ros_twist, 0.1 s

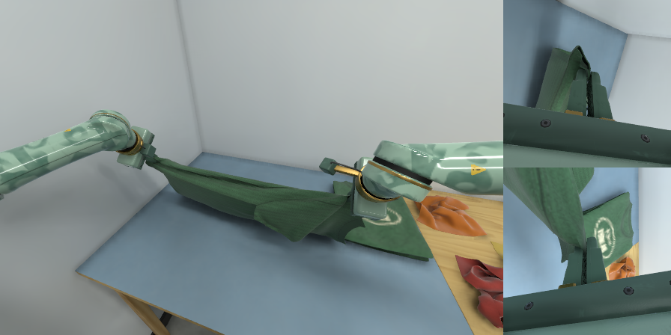R 531 -110 1096, 60 -1 -80, 80 0 60, 3. L 554 501 1084, 62 24 -75, 77 0 64, 4. Base. Head 17 34. Camera 145 27 1408, 79 24 -57, 30 -96 0

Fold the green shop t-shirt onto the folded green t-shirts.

right_twist: {linear: {x: -0.118, y: 0.003, z: -0.132}, angular: {x: -0.01, y: 0.29, z: 0.00}}
right_gripper: {position: 0.000}
left_twist: {linear: {x: -0.114, y: -0.004, z: -0.123}, angular: {x: -0.03, y: 0.29, z: 0.00}}
left_gripper: {position: 0.000}
cmd_vel: {linear: {x: 0.000, y: 0.000}, angular: {z: 0.00}}
head: {pan: 0.00, tilt: 0.00}
